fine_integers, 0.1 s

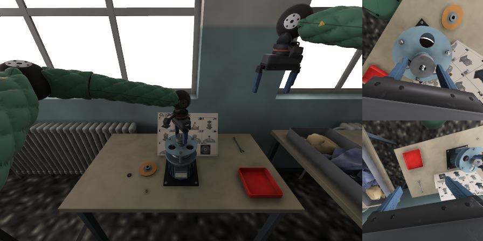R 663 -344 541, 0 0 -100, 0 100 0, 110. L 723 0 267, 0 0 -100, 87 50 0, 72. Base. Head 0 30. Camera 155 -2 705, 86 0 -51, 0 -100 0
66314,-34409,54136,1,-31395,5,11000,72252,-5,26683,-15703,-27191,-2,7178,0,0,0,7,5251

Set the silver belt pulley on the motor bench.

66280,-34538,54117,-1,-31395,-24,11000,72155,-134,26650,-15696,-27177,-4,3178,-5,-1,3,-16,5262
